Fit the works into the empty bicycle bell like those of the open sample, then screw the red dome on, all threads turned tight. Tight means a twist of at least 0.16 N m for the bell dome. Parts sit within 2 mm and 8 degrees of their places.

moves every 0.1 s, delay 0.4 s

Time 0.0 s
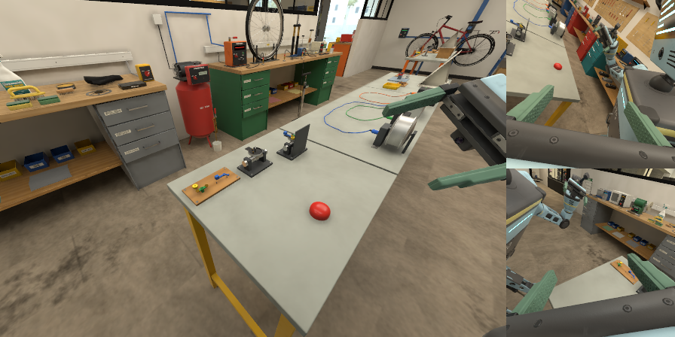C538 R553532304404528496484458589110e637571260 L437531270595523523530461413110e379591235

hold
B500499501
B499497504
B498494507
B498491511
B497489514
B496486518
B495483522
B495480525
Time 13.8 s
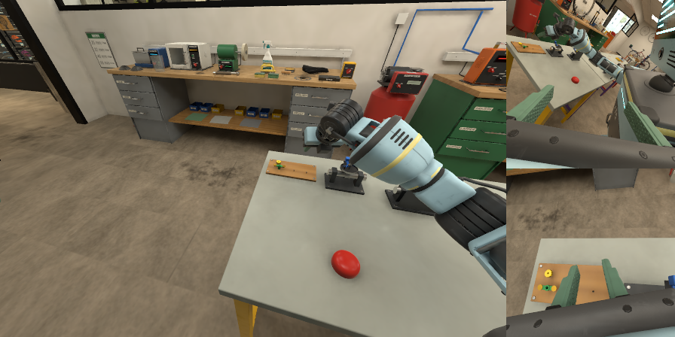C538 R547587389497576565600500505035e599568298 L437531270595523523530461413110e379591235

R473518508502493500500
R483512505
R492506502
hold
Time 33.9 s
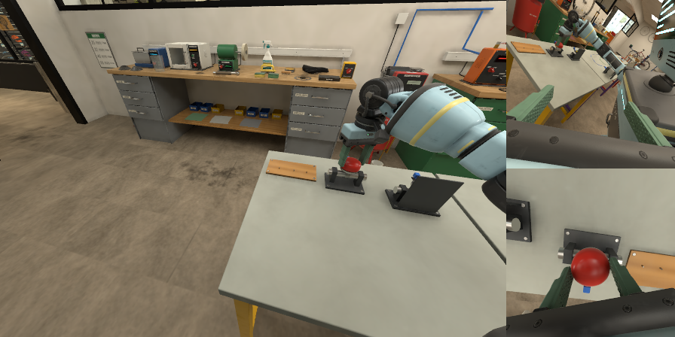C538 R578588366500600501400500507057e609548296 L437530270595523523530461413110e379591235

R500501500499559500500
R499501500499559501500
R499501500499559500500
R499501500499559500500
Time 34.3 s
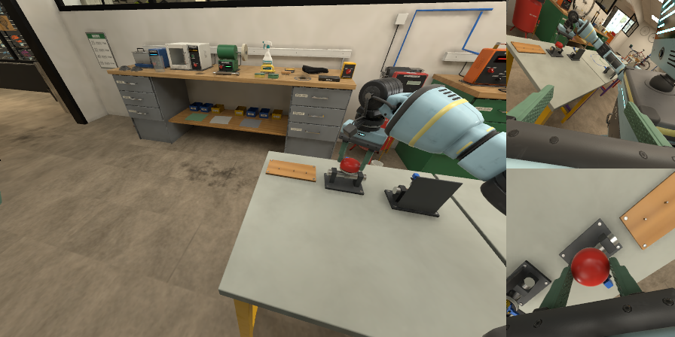C538 R578588366500600501441500581057e609548296 L437531270595523523530461413110e379591235

R499501500499559500500
R499501501499559501500
R499501501499559501500
R500501501500559501500
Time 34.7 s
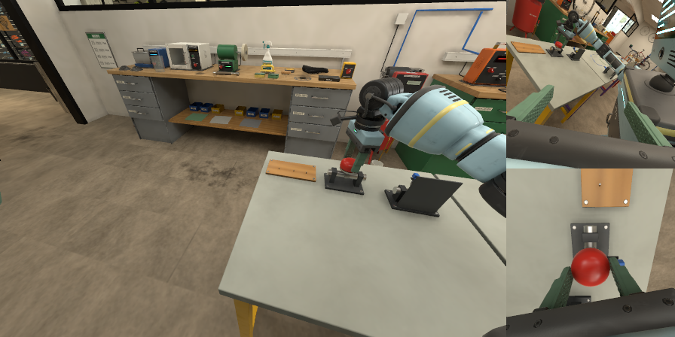C538 R578588366500600501525499597057e608549296 L437531270595523523530461413110e379591235

R500501501500559501500
R500501501499560501500
R500501501499559501500
R500501501500559501500
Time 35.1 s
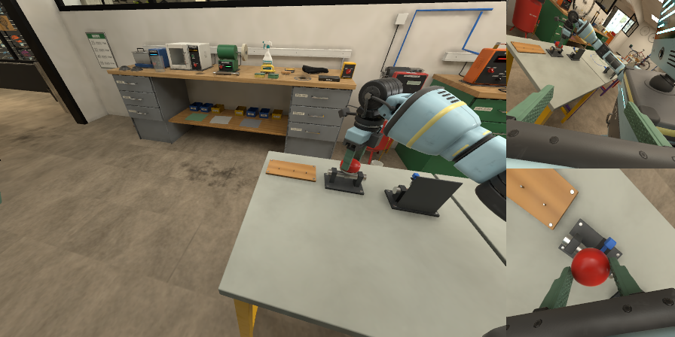C538 R578588366500600500590499543057e608550296 L437531270595523523530461413110e379591235

R500501501500559500500
R500501501500558500500
R500501501500559500500
R500501501500559500500
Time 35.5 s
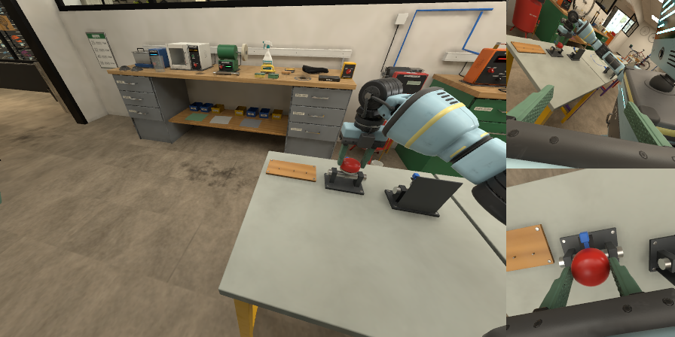C538 R578589366500600500591500458057e608552297 L437531270595523523530461413110e379591235

R500501501500559500500
R500501501499559500500e500500499
R500500501499559501500
R500500501499555501500
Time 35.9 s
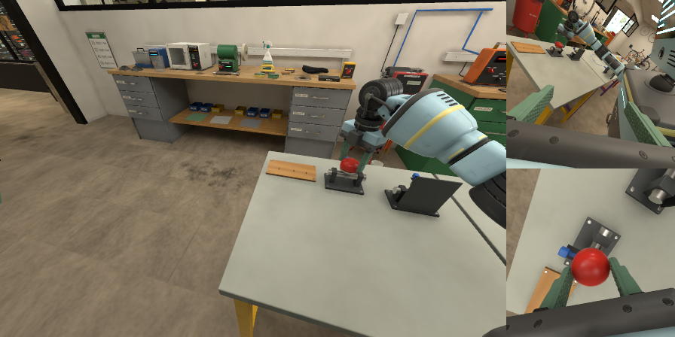C538 R578589366500600501526500404057e607553297 L437531270595523523530461413110e379591235

R500500501499535500500
hold
hold
hold
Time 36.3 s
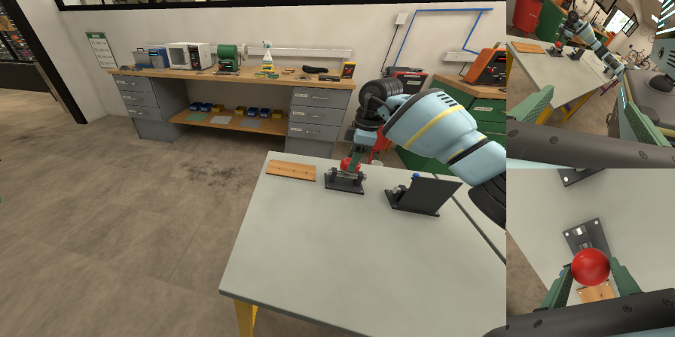C538 R578588366500600501444501417057e607553297 L437531270595523523530461413110e379591235

R500500501500500501511
hold
hold
R500500500
